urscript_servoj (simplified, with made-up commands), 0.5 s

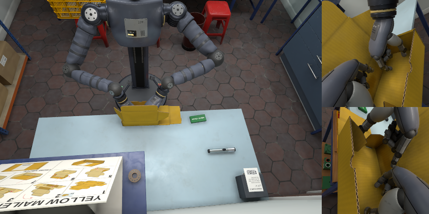R joints 40 33 -60 107 38 -64 9, 503 -56 18, 10 -9 -99, 64 77 0, 30, tips 15 16 125, 14 79 125, 6 43 74, -10 41 66, -22 39 60. L joints 63 44 -87 113 38 -41 33, 506 48 61, 19 -10 -98, -62 76 -20, 71, tips 14 12 123, 16 -105 124, 6 -43 74, -10 -40 67, -21 -39 60. Torso joints 690. Base. Camera 984 15 1071, -45 9 -89, 9 99 6
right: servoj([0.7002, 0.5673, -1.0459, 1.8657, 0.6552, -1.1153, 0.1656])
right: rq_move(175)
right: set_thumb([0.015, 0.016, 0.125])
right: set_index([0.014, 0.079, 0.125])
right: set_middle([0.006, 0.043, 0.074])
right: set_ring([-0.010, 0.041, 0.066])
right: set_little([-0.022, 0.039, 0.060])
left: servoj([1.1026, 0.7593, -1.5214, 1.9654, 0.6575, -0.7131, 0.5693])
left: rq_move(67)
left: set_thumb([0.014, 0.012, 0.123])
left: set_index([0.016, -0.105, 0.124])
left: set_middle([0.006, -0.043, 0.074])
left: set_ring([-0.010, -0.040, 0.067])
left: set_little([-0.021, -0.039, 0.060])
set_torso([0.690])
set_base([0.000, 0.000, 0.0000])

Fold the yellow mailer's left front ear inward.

right: servoj([0.6777, 0.5694, -1.0514, 1.8473, 0.6425, -1.0790, 0.1627])
right: rq_move(215)
right: set_thumb([0.022, 0.021, 0.125])
right: set_index([0.015, 0.079, 0.126])
right: set_ring([-0.010, 0.041, 0.065])
right: set_little([-0.021, 0.039, 0.060])
left: servoj([0.9622, 0.7902, -1.3651, 2.0828, 0.4904, -0.8072, 0.8982])
left: rq_move(72)
left: set_thumb([0.016, 0.009, 0.123])
left: set_index([0.015, -0.107, 0.123])
left: set_ring([-0.010, -0.040, 0.066])
set_base([0.000, 0.000, -0.0001])
